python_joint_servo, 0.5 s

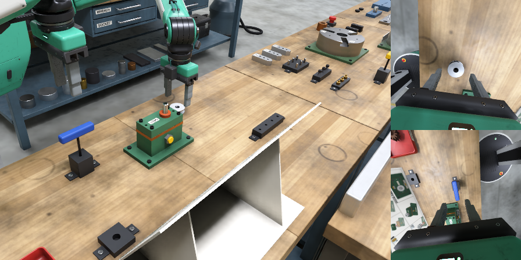R joints 108 25 -80 104 -70 100 6, 494 -36 237, 1 3 -100, -97 23 0, 45. L joints 116 57 -121 109 100 -77 -56, 550 323 53, 1 0 -100, 97 -24 1, 70. Torso joints 534. Camera 985 -468 580, -34 74 -58, 88 46 7
right.servo_j([1.885, 0.429, -1.403, 1.808, -1.224, 1.752, 0.106])
right.gripper.move(0.045)
left.servo_j([2.029, 0.991, -2.107, 1.901, 1.753, -1.350, -0.984])
left.gripper.move(0.070)
torso.move(0.534)

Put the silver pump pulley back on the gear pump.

left.servo_j([1.957, 0.991, -2.120, 1.905, 1.693, -1.287, -0.967])
